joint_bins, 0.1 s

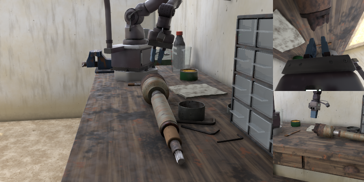R joints 1 62 -67 103 50 62 -26, 241 -312 1028, -22 -3 -97, -84 -50 21, 18. Camera 626 -1290 1169, -42 87 -25, 90 43 -2

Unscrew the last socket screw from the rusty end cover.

133 126 131 127 130 129 124 87
